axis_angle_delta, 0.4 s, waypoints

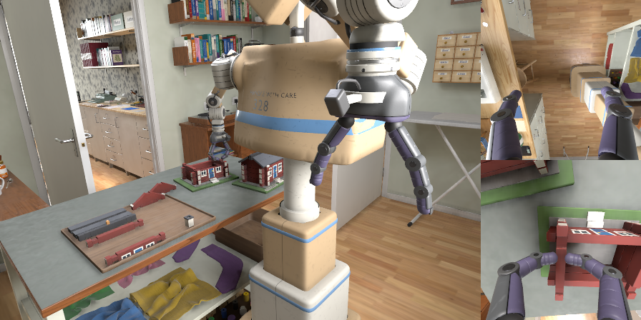R -209 -616 91, 0 0 -100, 99 -15 0, 10, tips 0 -13 131, 0 14 131. L 408 391 399, 0 0 -100, 0 -100 0, 126, tips 0 75 146, 0 -74 147. Base. Camera 809 569 575, -67 -68 -30, -70 71 -5

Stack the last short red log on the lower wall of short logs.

right position: 0.0 0.1 -0.3; rotation: 0.20 -0.98 -0.02 0.2; gripper: 0.0; thumb: 0.0 1.0 -0.6; index: 0.0 -1.5 -0.9
left position: 0.0 0.0 0.0
base: 0.0 0.0 0.0
